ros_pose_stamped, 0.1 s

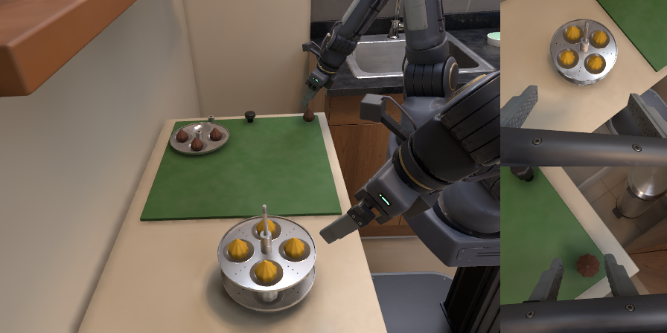R 359 -385 92, 38 -24 -89, -53 -85 0, 50. L 381 370 283, 44 -37 -82, -64 -77 0, 110. Base. Camera 496 783 659, 5 -81 -58, -100 -2 -6
right_pose: {position: {x: 0.3591, y: -0.3853, z: 0.0922}, orientation: {x: 0.936, y: -0.266, z: 0.222, w: 0.063}}
right_gripper: {position: 0.0501}
left_pose: {position: {x: 0.3812, y: 0.3697, z: 0.2831}, orientation: {x: 0.897, y: -0.326, z: 0.283, w: 0.101}}
left_gripper: {position: 0.1100}
base: {forward: 0.0000, left: 0.0000, turn_left: 0.000}

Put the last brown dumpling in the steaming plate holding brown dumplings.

right_pose: {position: {x: 0.3558, y: -0.3871, z: 0.0914}, orientation: {x: 0.935, y: -0.270, z: 0.219, w: 0.066}}
left_pose: {position: {x: 0.3811, y: 0.3695, z: 0.2833}, orientation: {x: 0.897, y: -0.325, z: 0.283, w: 0.101}}
base: {forward: -0.0002, left: -0.0001, turn_left: 0.000}
